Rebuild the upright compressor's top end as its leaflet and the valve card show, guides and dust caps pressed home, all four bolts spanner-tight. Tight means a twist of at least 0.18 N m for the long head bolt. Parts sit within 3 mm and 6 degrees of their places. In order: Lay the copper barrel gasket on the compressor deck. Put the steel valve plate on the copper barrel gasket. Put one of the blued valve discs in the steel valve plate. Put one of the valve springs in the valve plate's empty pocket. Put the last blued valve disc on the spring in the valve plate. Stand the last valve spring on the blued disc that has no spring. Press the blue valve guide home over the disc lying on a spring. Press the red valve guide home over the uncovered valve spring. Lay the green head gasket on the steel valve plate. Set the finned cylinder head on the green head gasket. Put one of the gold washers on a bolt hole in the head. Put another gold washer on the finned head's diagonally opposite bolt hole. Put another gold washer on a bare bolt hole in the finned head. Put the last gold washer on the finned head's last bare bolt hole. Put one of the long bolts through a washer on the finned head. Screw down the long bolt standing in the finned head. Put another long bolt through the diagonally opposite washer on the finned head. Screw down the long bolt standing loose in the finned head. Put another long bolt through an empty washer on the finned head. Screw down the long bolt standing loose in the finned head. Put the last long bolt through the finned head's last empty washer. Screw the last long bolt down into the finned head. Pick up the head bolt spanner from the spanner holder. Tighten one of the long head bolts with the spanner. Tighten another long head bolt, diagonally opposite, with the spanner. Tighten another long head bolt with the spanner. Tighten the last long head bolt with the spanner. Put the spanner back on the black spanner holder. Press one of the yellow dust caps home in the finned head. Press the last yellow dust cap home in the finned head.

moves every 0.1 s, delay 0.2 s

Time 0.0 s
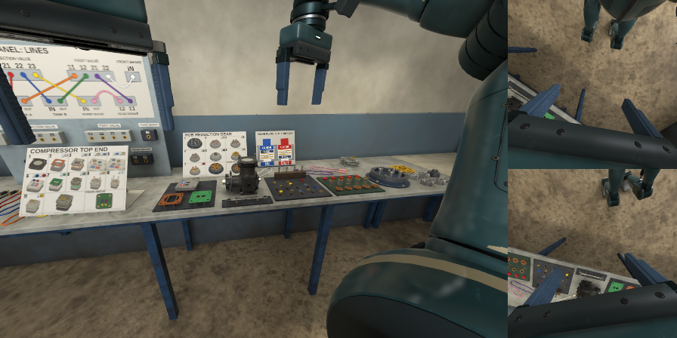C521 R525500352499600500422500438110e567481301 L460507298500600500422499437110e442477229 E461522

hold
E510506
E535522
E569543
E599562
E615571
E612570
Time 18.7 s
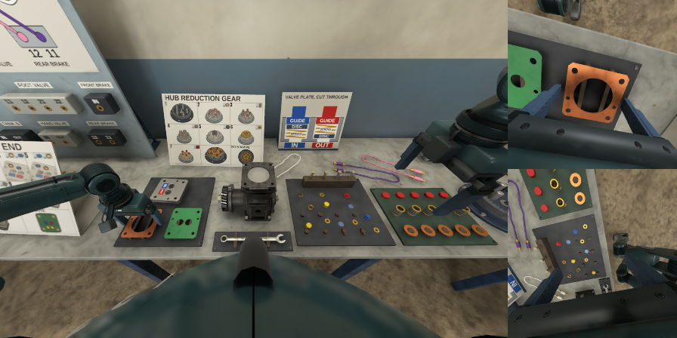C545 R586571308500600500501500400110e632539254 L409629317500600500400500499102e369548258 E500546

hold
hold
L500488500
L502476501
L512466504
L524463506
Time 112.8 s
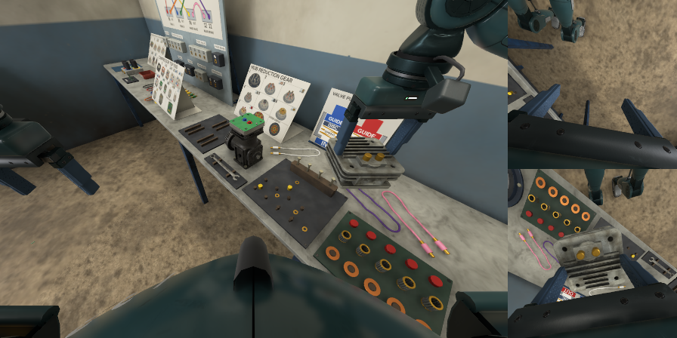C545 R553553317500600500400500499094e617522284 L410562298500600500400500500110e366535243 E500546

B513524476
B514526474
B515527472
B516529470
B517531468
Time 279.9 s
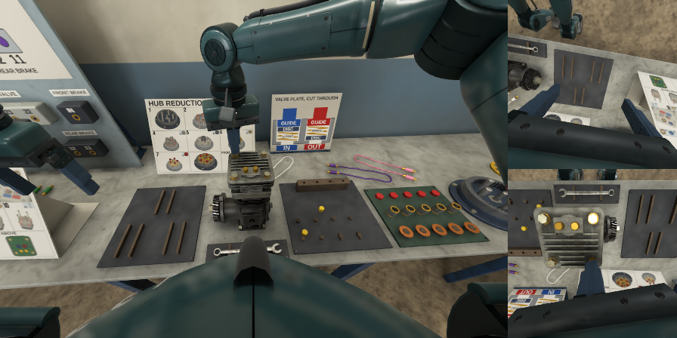C545 R487569336500600500412500452000e556505307 L410563298500600500400500500110e365535244 E500546

R499500499500442500500e501509504
R500500500500443499500
R500500500500443500500
R500500500500442500500e502508503
R500500500500442500500
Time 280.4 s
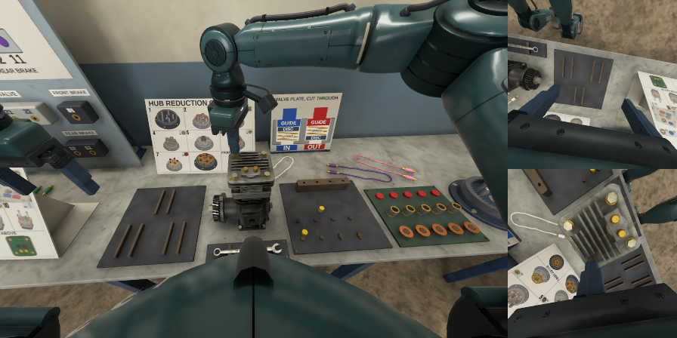C545 R487569335500600500497500400000e557510310 L410563298500600500400500500110e365535244 E500546

R500500500500442500500
R500501501500443500500e501509503
R500500501500443500500
R500500500500442500500
R500500499500442500500e501507502
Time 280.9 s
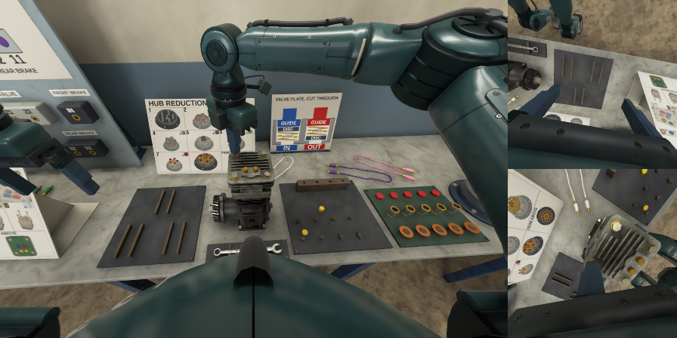C545 R487569336500600500579500439000e558514311 L410563298500600500400500500110e365535244 E500546

R500500500500444500500
R500503500500462500500
R500507500
R500507500500515500500e500500500
R500506500500541500500e501494498
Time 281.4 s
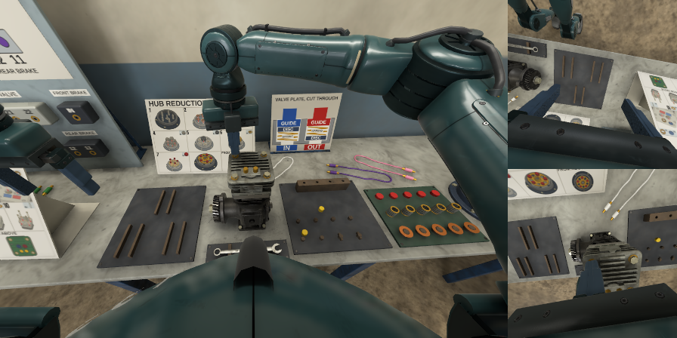C545 R487569336500600500598500521000e558519312 L410563298500600500400500500110e365535244 E500546

R500506500500555500500e500494498
R500506500500558500500e501494498
R500506500500559500500e498495499
R500506500500559500500e498495499
R500506500499559500500e498494498
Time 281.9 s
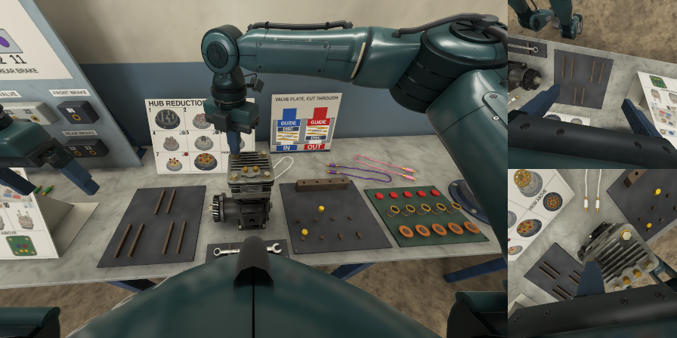C545 R487569336500600501578501437000e558515311 L410563299500600500400500500110e365535245 E500546

R500506501499559500500e497492498
R500506501500559499500e497492497
R500506501500559499500e497492497
R500506501500559500500e498492497
R500506501500559500500e498492497
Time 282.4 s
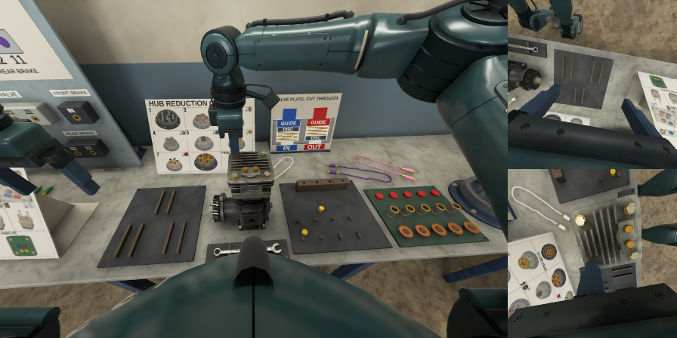C545 R487569336500600501495501400000e557511310 L410562299500600500400500500110e365535245 E500546

R500506502500559500500e497492497
R500506502500559500500e496491496
R501506502500559500500e496489495
R501506502500559500500e495490495
R501506502500559499500e494490495
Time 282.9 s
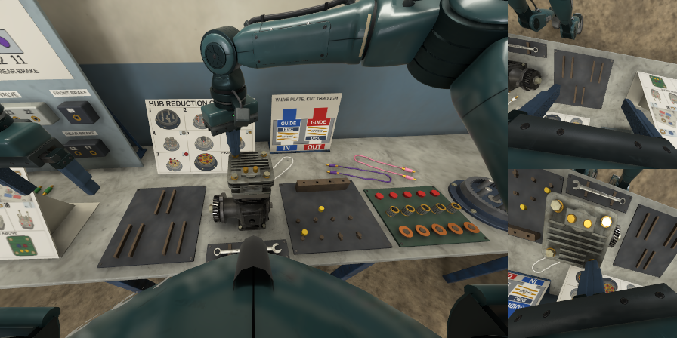C545 R486569335499600500407500464000e556504308 L410563299500600500400500500110e365535245 E500546

R501506501500559499500e494490495
R501506501500559500500e494488494
R502506501500559500500e493488493
R502506501500559499500e492489492
R502506501499559499500e491489492
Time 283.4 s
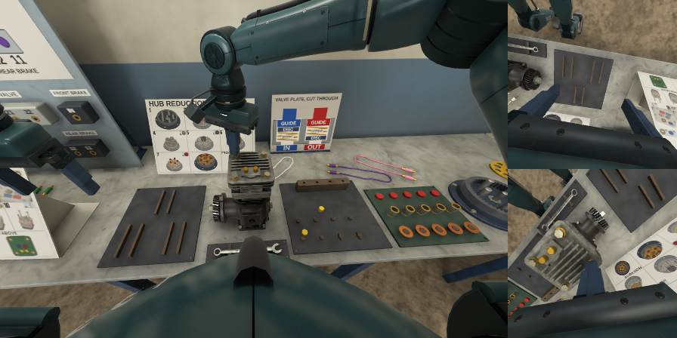C545 R486570336499600501416499554000e553499305 L410563299500600500400500500110e365535245 E500546

R502506501500560500500e490488492
R502507501500558499500e490488491
R502506500500540499500e492493494
R502506500500518499500e496498498
Re499500500
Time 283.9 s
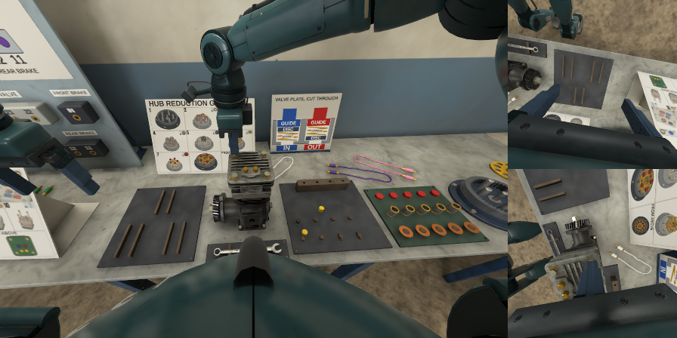C545 R486569336500600501505499600000e548492300 L410563299500600500400500500110e365535245 E500546

hold
hold
R502503500
R502499500499499500500
R502498500499482500500
R501498500500460500500e507508506
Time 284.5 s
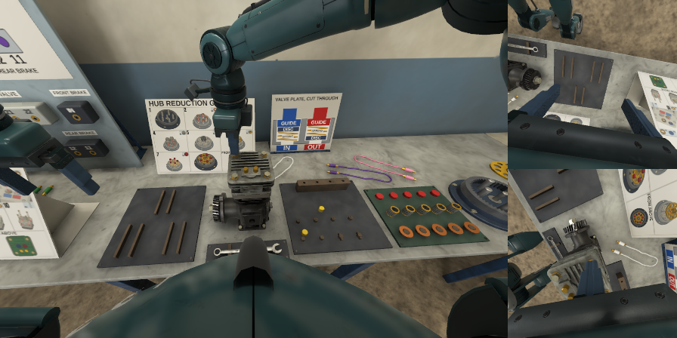C545 R487569335500600500508500600000e549492299 L410563298500600500400500500110e365535244 E500546

R500500500500446500500
R499500500500443500500e508512509
R500500501500443500500
R500500500500442500500e506512508
R500501500500442500500
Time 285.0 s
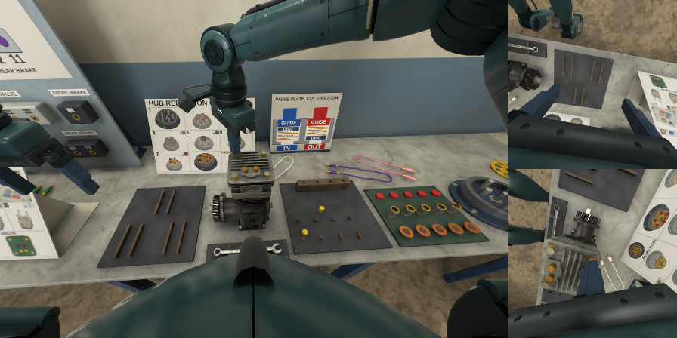C545 R487569335500600500428500569000e553497303 L410563298500600500400500500110e365535244 E500546

R499500500500443500500e505512506
R500500500500443500500
R500500500500442500500e504511506
R500500500500442500500
R500501500500443500500
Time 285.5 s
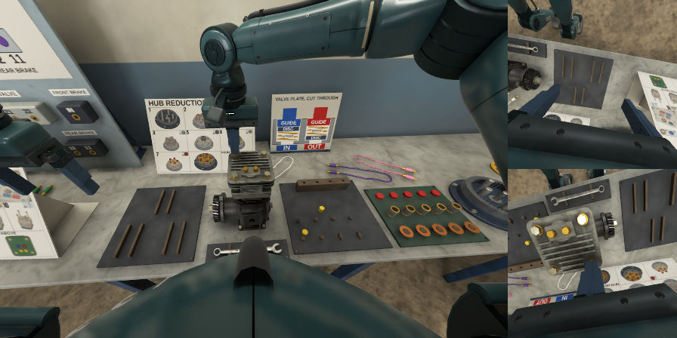C545 R487569336500600500404500472000e556504307 L410562298500600500400500500110e365535244 E500546

R500501500500443500500e501511505
R500500500500442500500
R499500500500442500500e501509503
R500500500500443500500
R500500500500443500500e501508503
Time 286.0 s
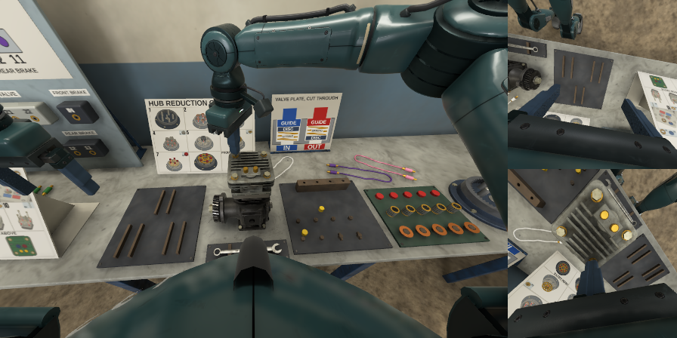C545 R487569336500600500477500403000e557510310 L410562298500600500400500500110e365535244 E500546

R500500500500443500500
R500500500500442500500
R500500500500442500500e501509503
R500500500500442500500
R500500500500443500500e499506502
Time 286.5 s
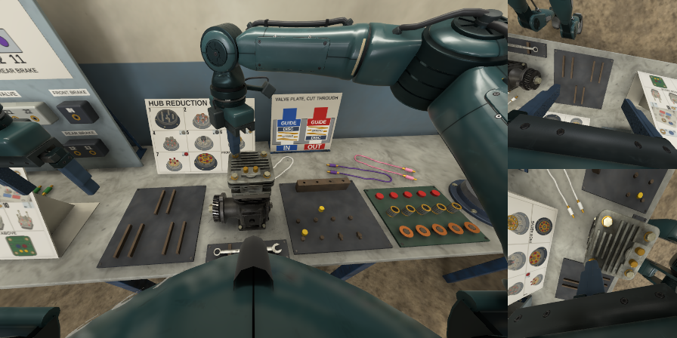C545 R487569336500600500573500431000e558515311 L410563298500600500400500500110e365535244 E500546

R500501500500443500500
R500501500501444500500e501505501
R500503500500461500500
R500506500500485500500
R500507500500515500500
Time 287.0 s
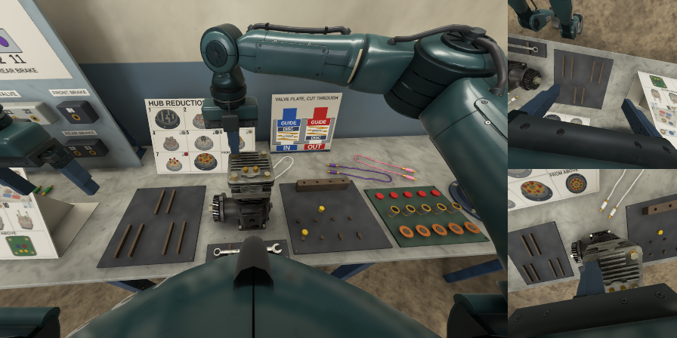C545 R487569336500600500598500518000e558518312 L410562298500600500400500500110e365535245 E500546

R500506500500541500500
R500506500500555500500e500495499
R499506500500559500500e499492498
R499506500500559500500e499493498
R499506500499559500500e499494498
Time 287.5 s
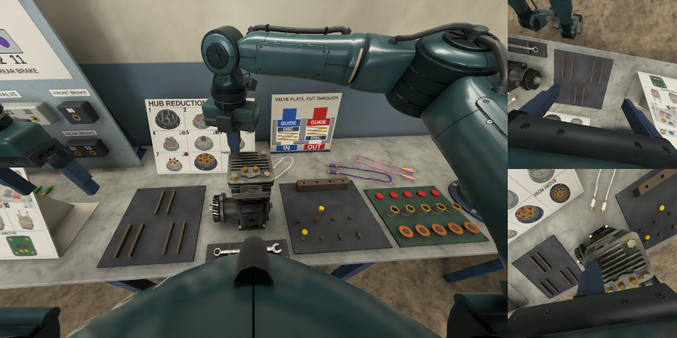C545 R487570336500600501589500454000e558516312 L410563299500600500400500500110e365535245 E500546

R499506501499559500500e499494498
R499506501500559500500e498494498
R499506501500558500500e498493498
R500506501500559500500e498491497
R500506502500559500500
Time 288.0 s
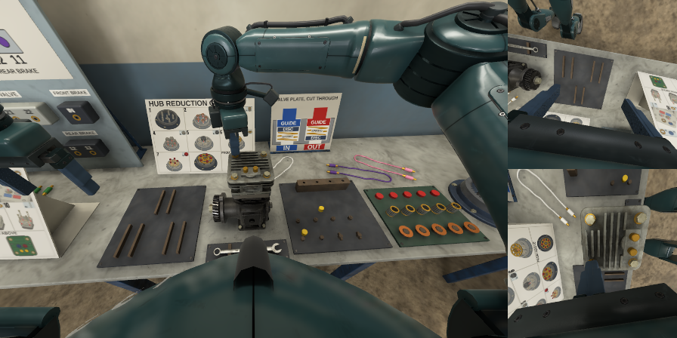C545 R487569336500600500516500401000e558513311 L410562299500600500400500500110e365535245 E500546

R500506502500559500500
R500506502500559500500e497492497
R500506502500559500500e496490496
R501506502500559499500e496490496
R501506502500559499500e497490495
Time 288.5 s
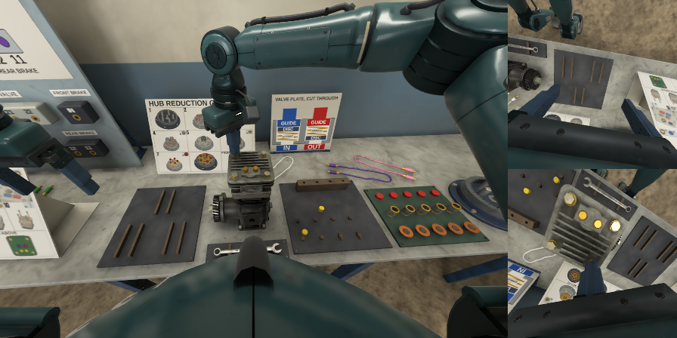C545 R486570335500600500416500445000e556507309 L410562299500600500400500500110e365535245 E500546

R501506502500559500500e495489495
R502506502500559500500e495489494
R502506501500559499500e494489494
R502506501500559499500e494489494
R502506501500559499500e493489494
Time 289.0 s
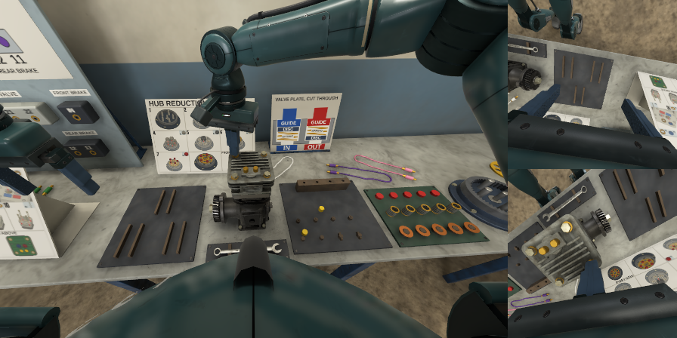C545 R486569336500600500411499545000e554500305 L410562299500600500400500500110e365535245 E500546

R502506501500559500500e492489493
R502506500500559499500e491488492
R502506500500558499500e490488491
R502506500499540499500e493492494
R502506500499518500500
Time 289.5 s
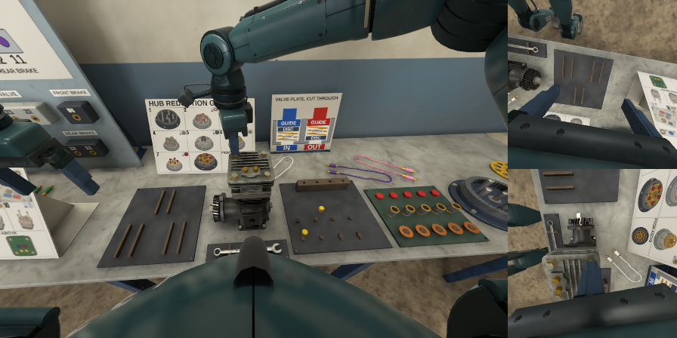C545 R486570336500600501494499600000e550494301 L410563299500600500400500500110e365535245 E500546

hold
R502506500500501499500
hold
R502503500
R502499500500499499500
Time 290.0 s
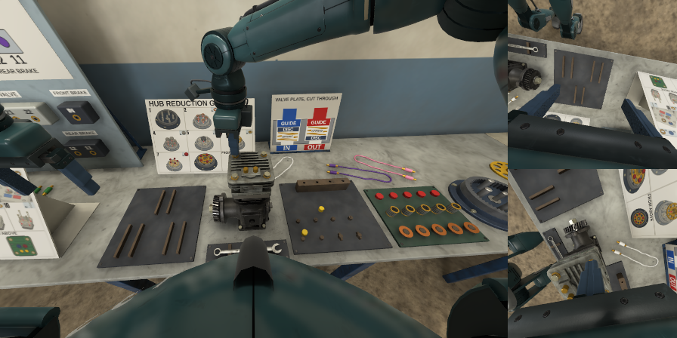C545 R486570336500600501509500600000e549493300 L410563299500600500400500500110e365535245 E500546

R502498500500482500500
R500498500500460500500
R500500500500447500500e508512508
R500500500500443500500
R500500499500442500500e507512508
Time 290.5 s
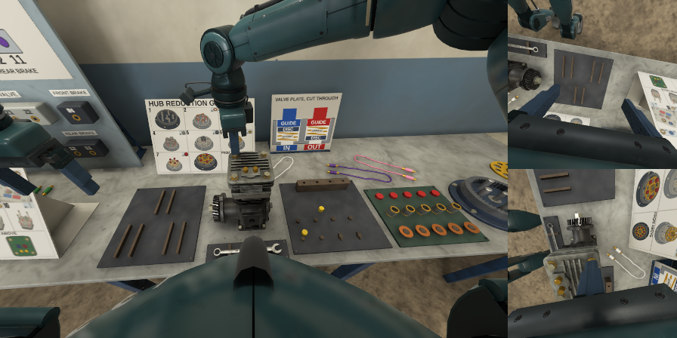C545 R486569335500600500471500596000e551495302 L410563298500600500400500500110e365535244 E500546

R500500500500442500500
R500500500500443500500e505512507
R500501500499443500500
R499500500500442500500e503512506
R500500500500442500500
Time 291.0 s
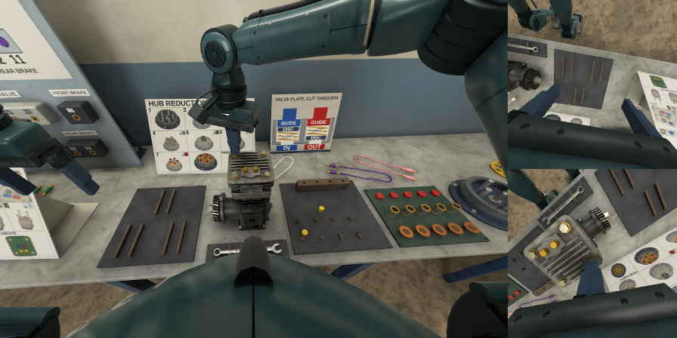C545 R487569335500600500403500523000e555501306 L410563298500600500400500500110e365535244 E500546

R500500500500443500500e503510505
R500501500500443500500
R500500500500443500500e502510504
R500501500500442500500
R500500501500442500500e501509503
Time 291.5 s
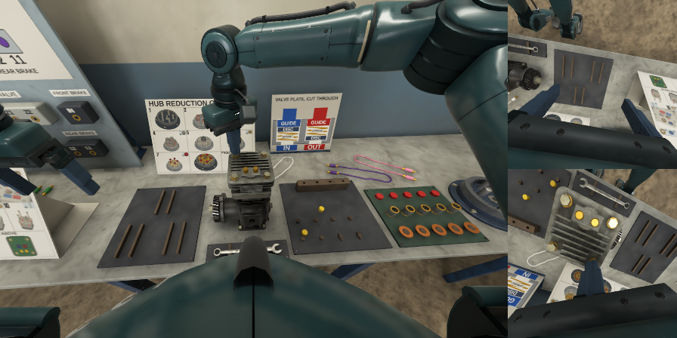C545 R487569335500600500431500428000e557508309 L410563298500600500400500500110e365535244 E500546

R500500500500443500500
R500500500500443500500
R500501500500442500500e501508503
R500500500500442500500
R499500500501443500500
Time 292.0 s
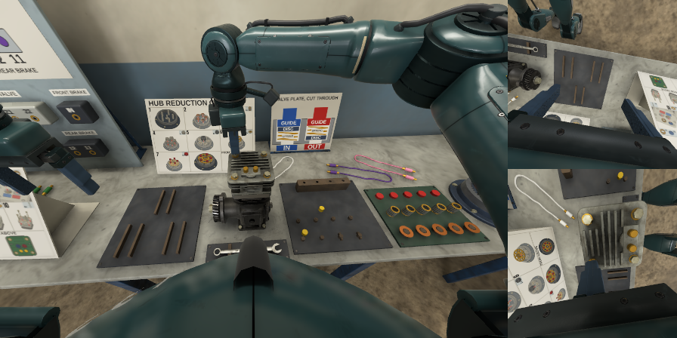C545 R487569336500600500528500404000e558513311 L410562298500600500400500500110e365535245 E500546

R500500500500443500500e501508502
R500500500500442500500
R500500500500442500500e500505501
R500500500500442500500
R500500500500443500500
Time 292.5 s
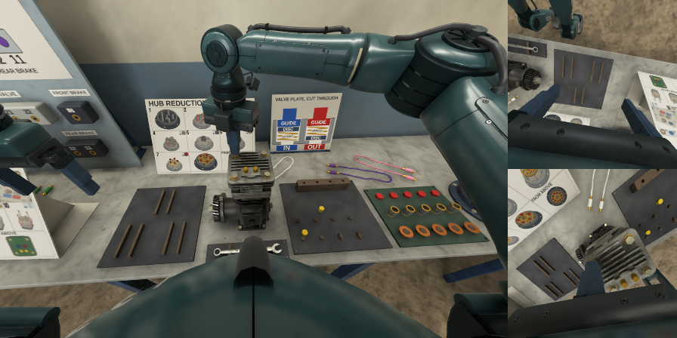C545 R487569336500600500599500487000e558518312 L410563298500600500400500500110e365535244 E500546

R500501500500444500500e499506502
R500503500500461500500
R500507499
R500507499500515500500
R500506500500541500500e501497499
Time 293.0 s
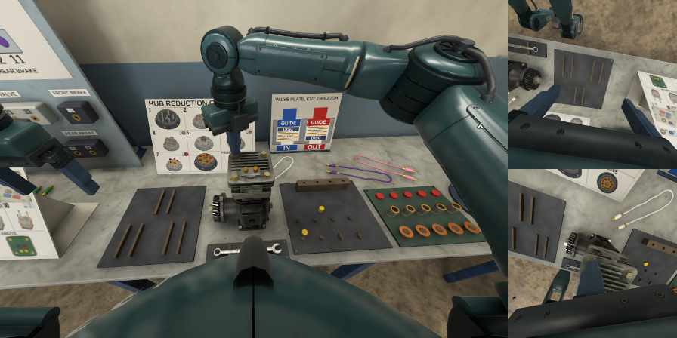C545 R487570336500600500581500559000e558521313 L410563299500600500400500500110e365535245 E500546

R500506500500555500500e500495499
R500506500500559500500e500495499
R500506500499559500500e499496499
R499506500499559500500e498496499
R499506500500559500500e499496499
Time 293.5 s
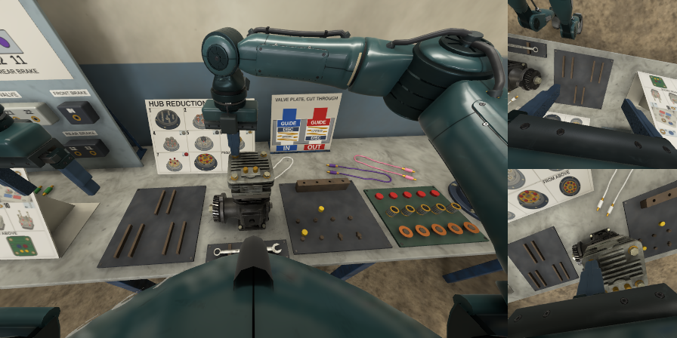C545 R487570336500600500597500474000e558518312 L410563298500600500400500500110e365535245 E500546

R499506501500559500500e499493498
R500506501500559500500e499493498
R500506501500559500500e498495499
R500506501500559500500e498493498
R500506501499559500500e497493498
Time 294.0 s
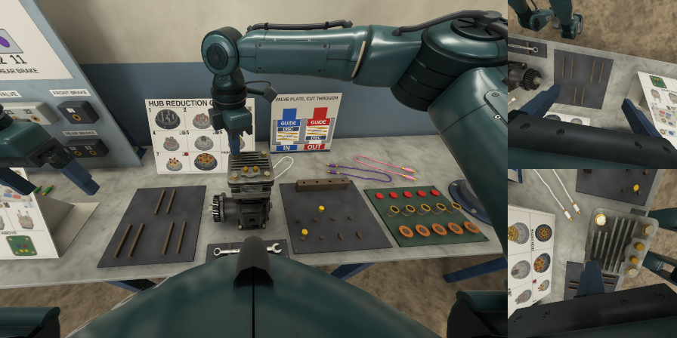C545 R487570336500600501526501403000e558514311 L410562299500600500400500500110e365535245 E500546

R500506501500559500500e497493498
R500506502500559500500e497493498
R500506502500559500500e497492497
R501506502500559500500e497491497
R501506502500559500500e497490496
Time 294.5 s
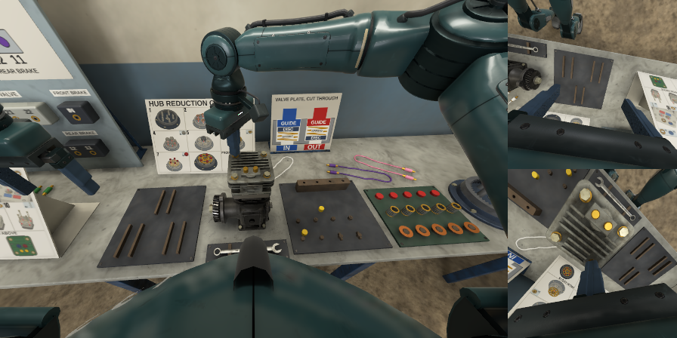C545 R486570335500600500429500429000e557509310 L410562299500600500400500500110e365535245 E500546

R501506501500559500500e496491496
R501506501500559499500e496492496
R501506501499559499500e494491496
R502506501500559500500e495489495
R502506501500559500500e495489494
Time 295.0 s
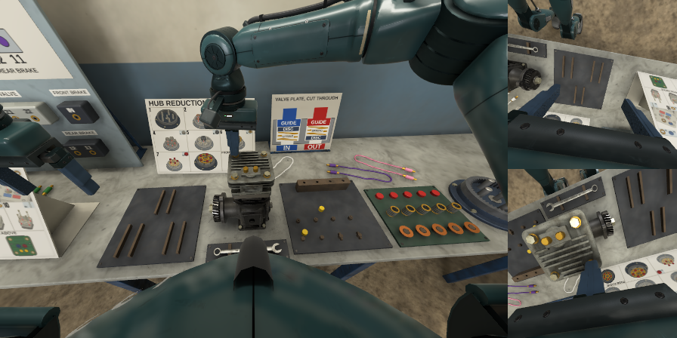C545 R486570335500600500403500526000e555503307 L410562299500600500400500500110e365535245 E500546

R502506501500559499500e494489494
R502506500499559499500e492488493
R502506500500559499500e492488493
R502506500500557499500e492489492
R502506500500540499500e494493495
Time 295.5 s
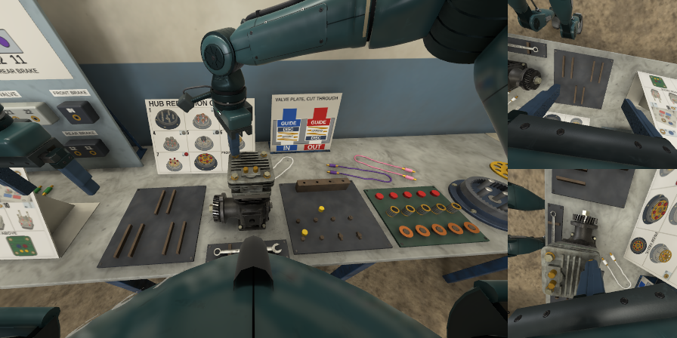C545 R486570336499600500464500593000e552498304 L410563299500600500400500500110e365535245 E500546

R502506500499518500500e497498498
hold
R501506500500501499500
R501506500500501499500
hold
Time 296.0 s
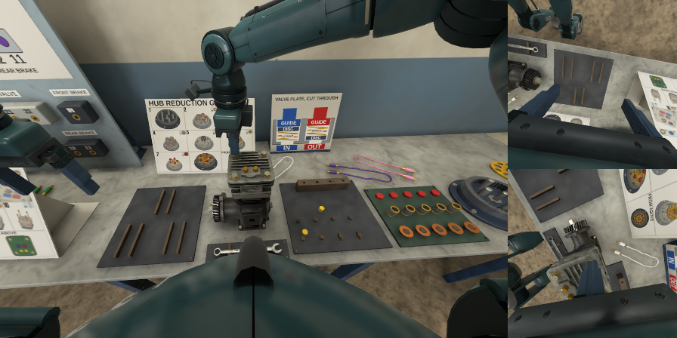C545 R486570336500600500509500600000e550494301 L410562298500600500400500500110e365535245 E500546

hold
R501503500
R501499500500499500500
R501498500500482500500
R501498500500460500500
R501500500500446500500e507512509
R500500500500443500500
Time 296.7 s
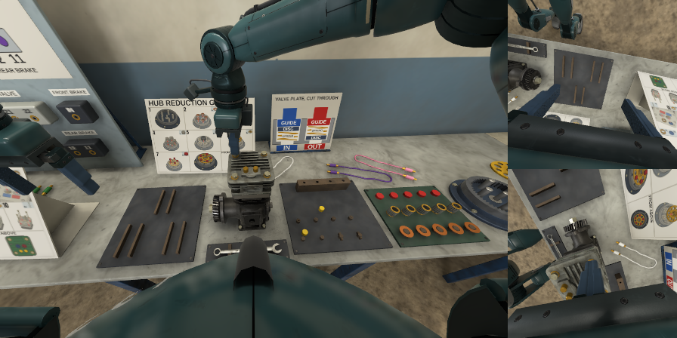C545 R486569335500600500499500600000e551495302 L410562298500600500400500500110e365535245 E500546

R499500500500443500500
R500500500500442500500e505512507
R500500500500442500500
R500500500500443500500
R500501500500443500500e503511505
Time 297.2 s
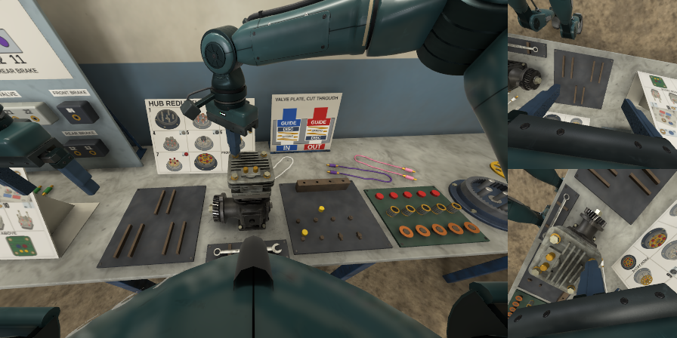C545 R487569336500600500415500552000e555502306 L410563298500600500400500500110e365535244 E500546

R500501500500442500500
R500500500500442500500
R500500500500443500500e502510504
R500500500500443500500
R500500500500442500500
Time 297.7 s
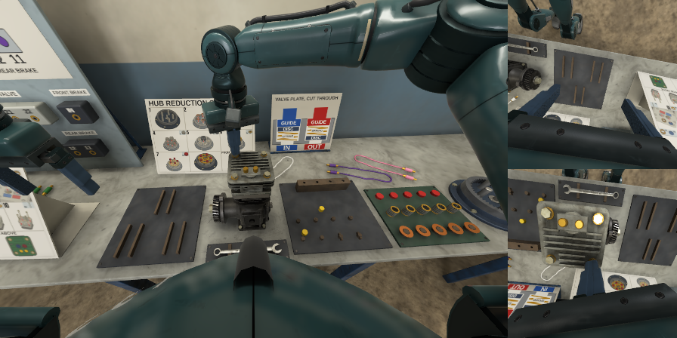C545 R487569335499600500418500443000e557509309 L410562298500600500400500500110e365535244 E500546

R500500500500442500500e502508503
R500500500500443500500
R499500500501443500500
R500501500500443500500e500509503
R500501500500442500500
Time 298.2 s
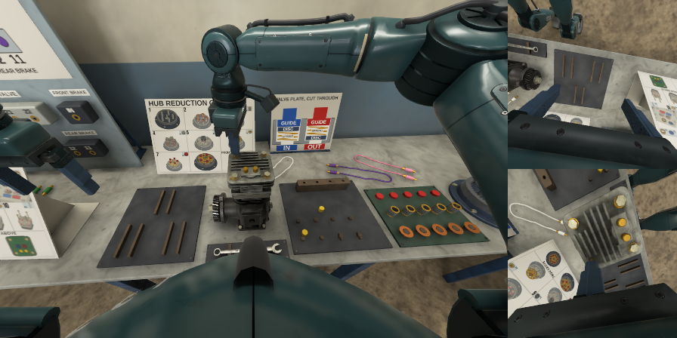C545 R487569336500600500508500400000e558514311 L410563298500600500400500500110e365535244 E500546

R500500500500442500500e500506502
R500500500500442500500
R500500500500443500500
R500500500500443500500e500506501
R500500500500442500500
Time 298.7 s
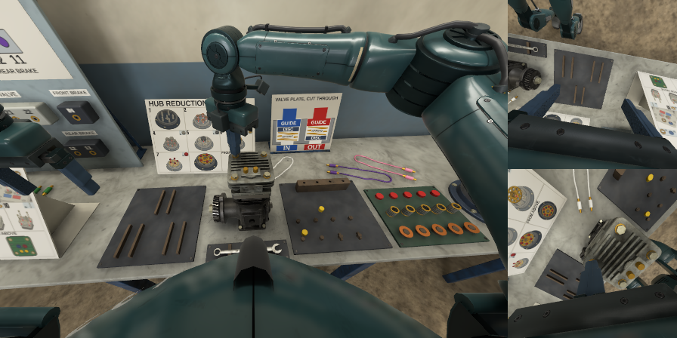C545 R487570336500600500590500457000e558519312 L410563298500600500400500500110e365535244 E500546

R499500500501442500500
R500500500500444500500e501505501
R500504500500461500500
R500507500500485500500
R500506500500515500500
